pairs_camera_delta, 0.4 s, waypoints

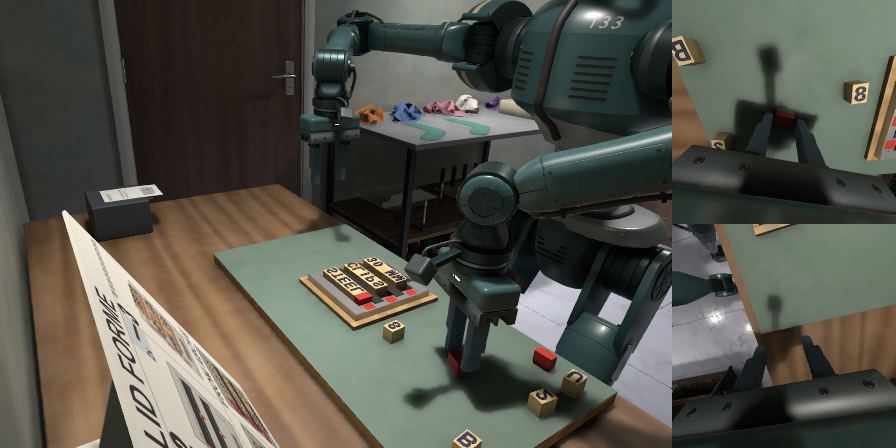R -15 -97 957, -4 92 39, -84 18 -51, 50. L 159 159 599, -5 92 39, -25 -38 89, 32. Base. Camera 423, 4 -92 -39

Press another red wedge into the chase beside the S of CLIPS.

R: position x=+0 y=+0 z=+0 rotation rx=-0.4 ry=-0.1 rz=+0.2 | L: position x=+0 y=+1 z=+0 rotation rx=+0.0 ry=+0.0 rz=+0.1 grip=-18 | base forward=+0 left=+0 turn_left=+0.0
